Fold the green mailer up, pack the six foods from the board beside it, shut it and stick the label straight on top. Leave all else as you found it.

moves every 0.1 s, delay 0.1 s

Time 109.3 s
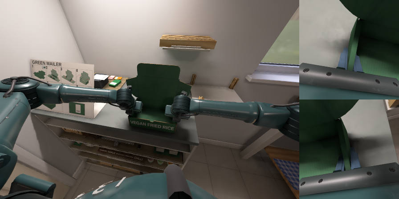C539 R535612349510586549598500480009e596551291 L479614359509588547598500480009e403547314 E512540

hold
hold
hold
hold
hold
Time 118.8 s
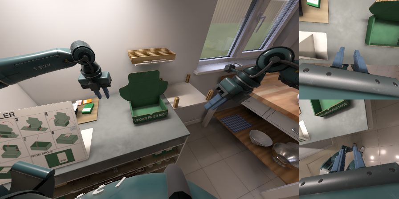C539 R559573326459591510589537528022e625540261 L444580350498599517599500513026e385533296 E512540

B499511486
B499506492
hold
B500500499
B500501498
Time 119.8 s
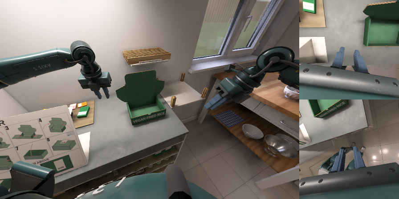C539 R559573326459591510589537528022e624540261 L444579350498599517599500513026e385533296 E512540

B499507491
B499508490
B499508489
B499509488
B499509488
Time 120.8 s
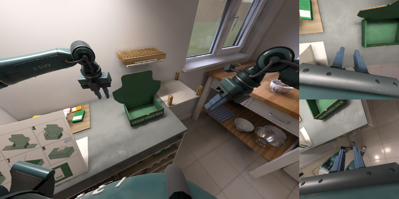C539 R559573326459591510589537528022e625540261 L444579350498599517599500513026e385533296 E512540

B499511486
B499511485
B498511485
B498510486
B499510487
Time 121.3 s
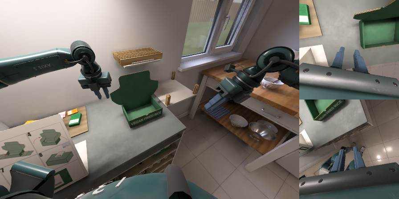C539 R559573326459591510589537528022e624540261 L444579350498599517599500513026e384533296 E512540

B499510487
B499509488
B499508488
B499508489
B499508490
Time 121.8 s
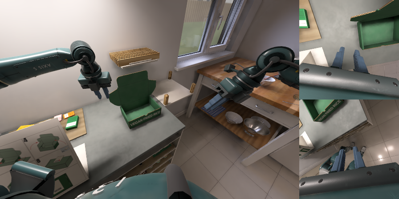C539 R559573326459591510589537528022e625540261 L444579350498599517599500513026e385533296 E512540

B499507491
B499506492
B499505493
B500505494
B500504495
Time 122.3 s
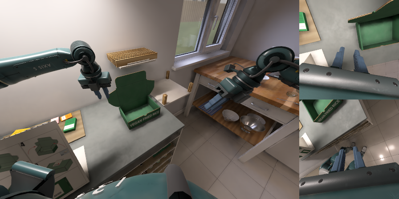C539 R559573326459591510589537528022e624540261 L444579350498599517599500513026e384533296 E512540

B500503496
hold
hold
hold
hold
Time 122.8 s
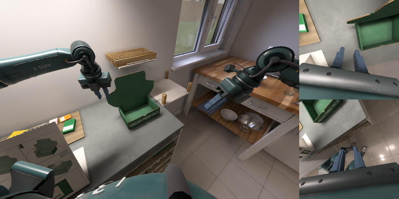C539 R559573326459591510589537528022e624540261 L444579350498599517599500513026e384533296 E512540

hold
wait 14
L478511499499497500540
L456523498499495500540
L446528497499494499540
L446528496498494499538
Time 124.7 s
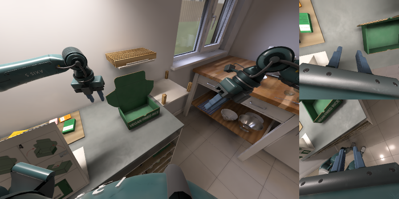C539 R559573326459591510589537528022e624540261 L432586349497599516598500518042e380536290 E512540

L448527497498493500500
L448527497499493500500
L447527497499494500500
L447527497498494500500
L447527497498494500500
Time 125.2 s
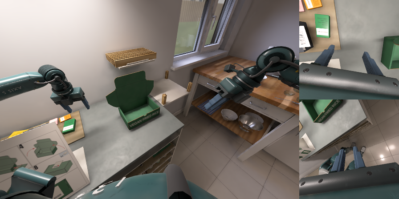C539 R559573326459591510589537528022e625540261 L403600348497599512595499530076e372541274 E512540

L447527497499493500500
L448527497499493500500
L451525498499494500500
L469515499
L490505499
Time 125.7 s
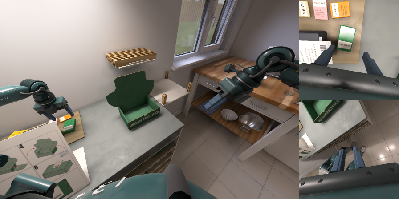C539 R559573326459591510589537528022e625540261 L376614346496599509591500540076e370543268 E512540

hold
hold
hold
hold
L501499501
hold
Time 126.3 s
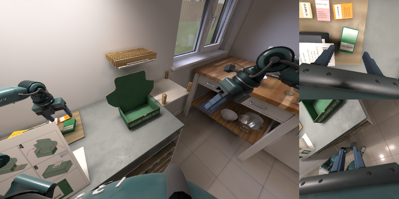C539 R559573326459591510589537528022e624540261 L376615346496599510592500540076e369543268 E512540

hold
hold
L495507511497499499496
L490515521495499498500
L492526518496500498500
L496533508e507503520
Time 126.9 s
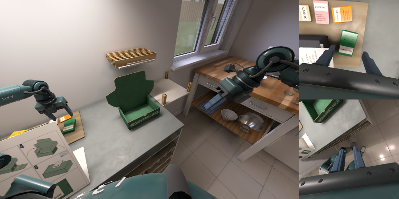C539 R559573326459591510589537528022e624540261 L374618351497600506591500541072e372543275 E512540

L498535502
L499532502
L500529500
L500521501
L500511500500500500500
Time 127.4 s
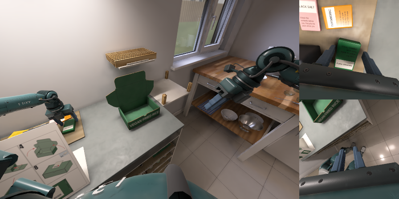C539 R559573326459591510589537528022e624540261 L373635353498600505591500541072e376547283 E512540

L500504500
hold
hold
L500499500500500500481
hold
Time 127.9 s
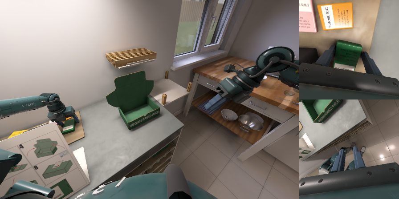C539 R559573326459591510589537528022e624540261 L373638353498600504591500541072e376548284 E512540

hold
hold
hold
L500500500500500500493
L500500500500500500504
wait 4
L500487500
L500472500
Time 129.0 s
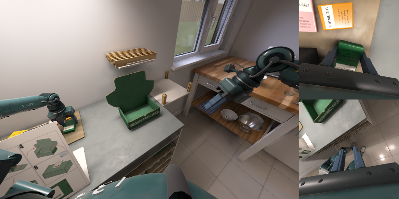C539 R559573326459591510589537528022e624540261 L372638353498600504591500541058e376548284 E512540

L501456500
L504448499
L518451498
L534460496500499500500
L548472494499498500500
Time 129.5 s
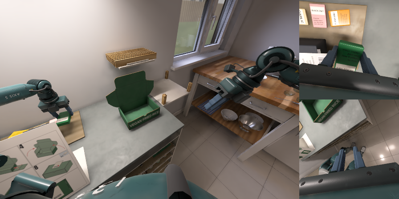C539 R559573326459591510589537528022e625540261 L376616353498600505591500541058e373543277 E512540

L555481493499498500500
L558485493500498500500
L559486493500498499500
L558486493499498499500
L558486493499498499500
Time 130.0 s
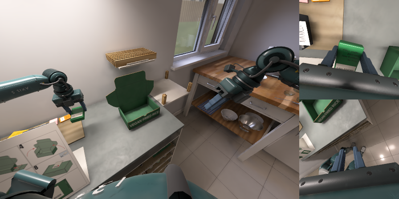C539 R559573326459591510589537528022e624540261 L404605349497600505590500545058e373542279 E512540

L558486494500498500500
L558488496500498500500
L557493504500498499500e525486535
L557499513500498499500
L552504524500497500500
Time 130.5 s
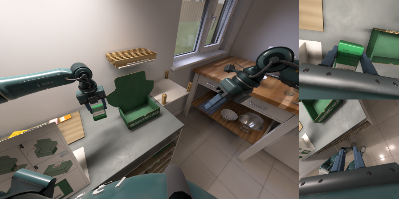C539 R559574326459591510589536528022e625540261 L436599347497600504588500548058e382539293 E512540

L549511530
L546513535500498499500
L545515537501497499500
L545515537
L544515537501498500500
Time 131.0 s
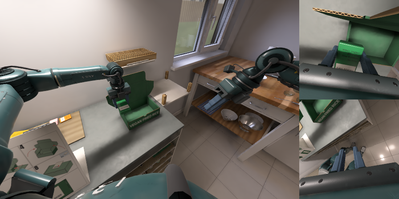C539 R559574326460591510589536528022e625540261 L462605363497600503585500552058e405540314 E512540

L544515537501498500500
L543518537501498500500
L535529530
L525541522501499500500
L512551512
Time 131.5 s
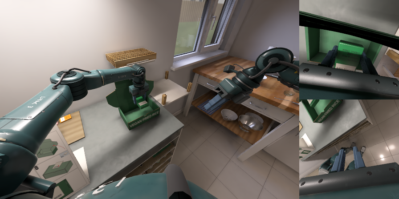C539 R559574326460591510589536528022e624540261 L485615381497600503583501555058e437547324 E512540

L502553505
L497543501
L498529501
L498515501500500500500
L499505500
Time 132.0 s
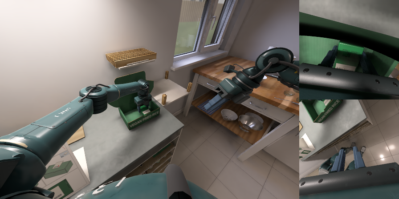C539 R559574326459591510589536528022e625540261 L488638384497600504583500556058e450560322 E512540

hold
hold
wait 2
L500500500500500500517
hold
hold
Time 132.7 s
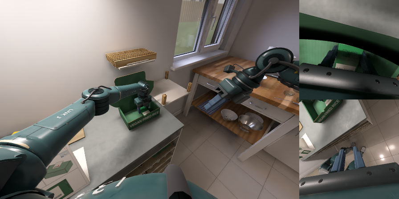C539 R559574326459591510589537528022e624540261 L488640384497600504583500556061e451561322 E512540

hold
L500494500
L500483500
L499468500
L500454500
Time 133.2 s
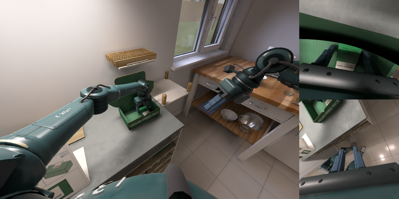C539 R559574326459591510589537528022e624540261 L488637384497600504583500556075e449559322 E512540

L493448495
L482453485500498500500e457467501
L469464475500497500500e445473496
L460476467499497500500e439481489
L455483463499497500500
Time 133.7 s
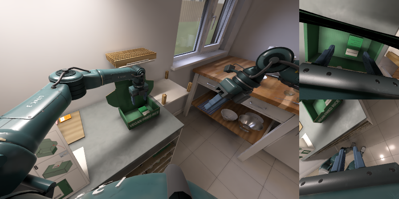C539 R559573326459591510589537528022e624540261 L481612379497600505582500558075e430544323 E512540

L455486463499497500500
L455486463499496500500
L454486462499496500500
L453486463499496501500
L453487464499495501500
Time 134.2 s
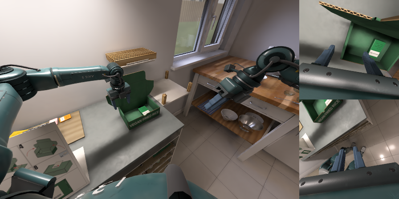C539 R559573326459591510589537528022e624540261 L457603359497600505578499563075e400538310 E512540

L452490466499493501500
L449494469499490500500
L446498472499487501500
L444502475499485501500
L444504478500483501500
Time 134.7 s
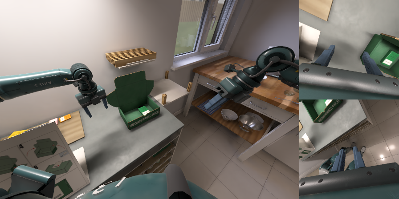C539 R559573326459591510589537528022e624540261 L430598342495600504567500574075e378539288 E512540

L444505479500482501500
L444505480500482502500
L443505480500482502500
L444505480500482501500
L444505480500482501500e495507462
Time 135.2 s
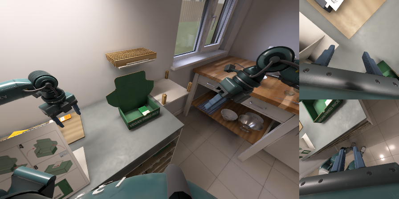C539 R559573326459591510589537528022e624540261 L400601331492600502540501592075e368542263 E512540

L443505480500482501500e497507465
L444505479500482501500e499507469
L445505479500482502500e500504474
L444505480500482502500e501505479
L444505480500482501500
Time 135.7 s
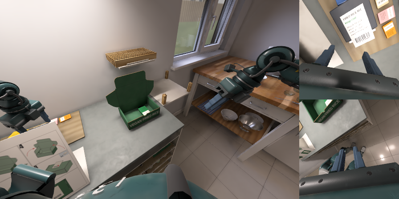C539 R559573326459591510589537528022e624540261 L370603320490600500507501600075e367545245 E512540

L444505480500482501500
L444505479500482502500
L444505480500482502500e501502495
L456504484500486501500
L479501493500493501500
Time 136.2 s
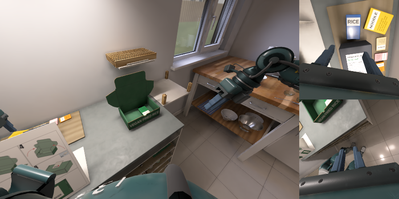C539 R559574326459591510589537528022e624540261 L339606309489599496473501596075e367547239 E512540

hold
hold
hold
L499518504501496499494
L498536507502492497500
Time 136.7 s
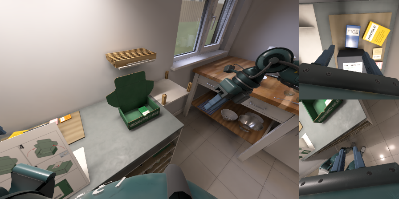C539 R559574326459591510589537528022e624540261 L334607307488599495467501595075e367547239 E512540

L497543508502490496500
L497542507502491497500e499503519
L498541504501495499500e500503518
L498538501
L498531500
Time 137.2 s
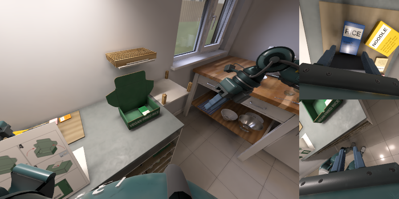C539 R559573326459591510589537528022e624540261 L332627310494600496454500589069e367547248 E512540

L498524498
L499512499
L500503500
hold
hold
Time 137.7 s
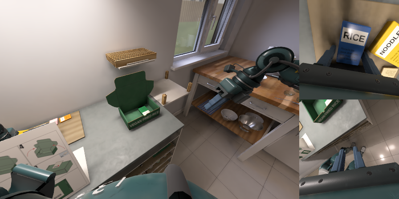C539 R559574326459591510589537528022e624540261 L332638310493600497454500589069e367547254 E512540

L500500500500500500484
hold
hold
hold
hold
L500500500500500500493
L500500500500500500504
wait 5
L500489500
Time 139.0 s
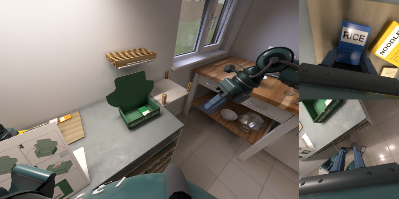C539 R559574326459591510589537528022e624540261 L332638310493600497454500589057e367547253 E512540

L500475500
L500459500
L501449500
L508447502500503500500
L519453506500507500500
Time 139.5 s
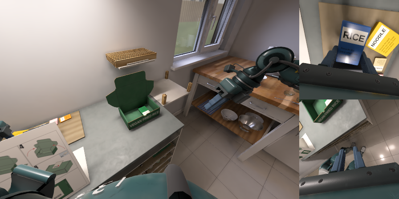C539 R559574326459591510589537528022e624540261 L332622310494600497454500589057e367546246 E512540

L535470511499512500500
L548487516499517500500e500500499
L554496518500519500500e500502502
L555497518500519499500e500501507
L556497518500519499500e499497513
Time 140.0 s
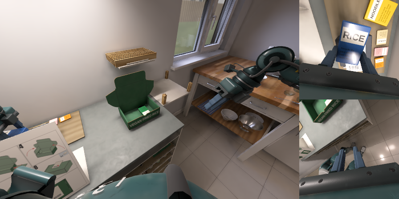C539 R559573326459591510589537528022e624540261 L351608316492600499477499597057e367545242 E512540

L556497519500519500500e500498519
L555498518499519500500
L554497518500519499500
L554498517500519499500
L555497518500519500500
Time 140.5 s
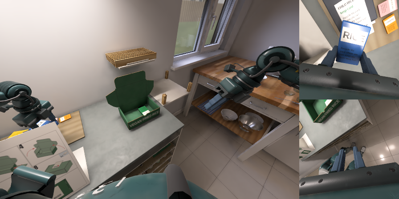C539 R559573326459591510589537528022e624540261 L381607326493600501512500599057e367544252 E512540

L555497518500519500500
L554497517500519500500
L554497517500519499500
L554497518500519499500
Re499500500 L554497518500519500500e519493543
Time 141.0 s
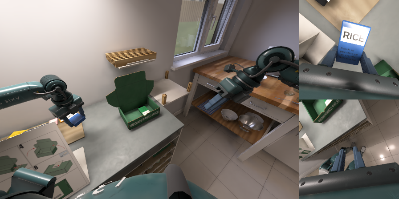C539 R559573326460591510589536528022e624540261 L411605335494600503546500589057e371542272 E512540

L554497519501519500500e523491543
L553499521501516500500e527494544
L553501522500513500500
L552503524500510500500
L550505527500508500500
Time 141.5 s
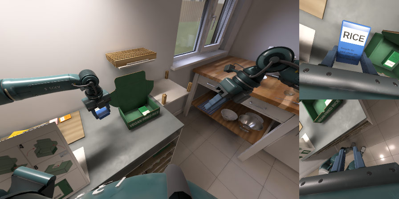C539 R559573326459591510589536528022e624540261 L440605346495600505572501570057e384539296 E512540

L549507529501506499500
L549507529501504499500
L548507529501504500500
L548508530500504500500
L548508530500504500500e554504523
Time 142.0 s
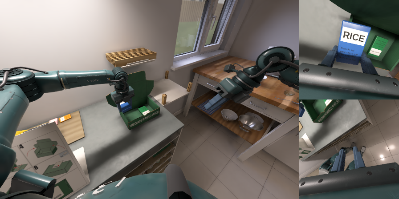C539 R559573326460591510589536528022e624540261 L467609361495600505579500561057e408541315 E512540

L547509530501503500500
L544515528502503500500
L538525524501503500500
L522537516
L507545507
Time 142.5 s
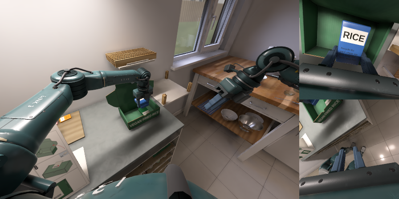C539 R559573326460591510589536528022e624540261 L491617375496600505583501556057e437546324 E512540

L499539502
L498527501
L499513501
hold
L499500501
